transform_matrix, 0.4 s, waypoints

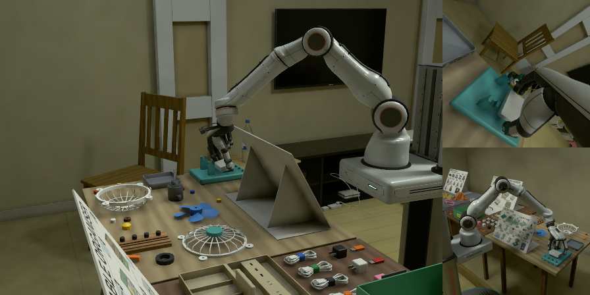R 524 -460 69, -25 -4 -97, 11 -99 2, 92, tips 21 10 176, 33 122 178, 9 123 177, -14 57 94, -30 55 84. Base. Camera 1102 1332 631, -29 -92 -26, -95 31 -1
matrix: 0.963 0.109 -0.246 0.524 0.102 -0.994 -0.042 -0.460 -0.249 0.015 -0.968 0.069; gripper: 0.092; thumb: 0.021 0.010 0.176; index: 0.033 0.122 0.178; middle: 0.009 0.123 0.177; ring: -0.014 0.057 0.094; little: -0.030 0.055 0.084
base: 0.000 0.000 0.000

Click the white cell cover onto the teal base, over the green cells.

matrix: 0.962 0.108 -0.250 0.525 0.101 -0.994 -0.041 -0.459 -0.253 0.014 -0.967 0.068; gripper: 0.082; thumb: 0.021 0.017 0.176; index: 0.033 0.117 0.178; middle: 0.009 0.118 0.177
